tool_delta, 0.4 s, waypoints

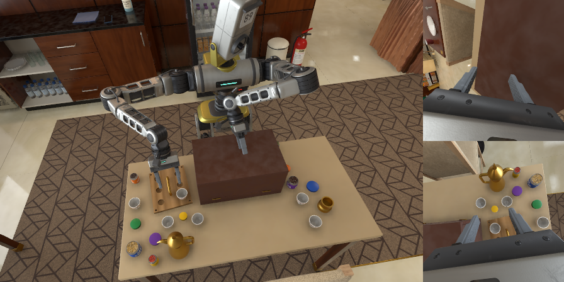R -207 848 493, 12 88 -46, -97 0 -24, 65. L 97 841 650, 22 81 -54, -12 57 81, 70. Base. Camera 1105, -4 77 64, 100 5 0

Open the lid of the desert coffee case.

R499500499500500500500 L500501499500500500500 B399500500
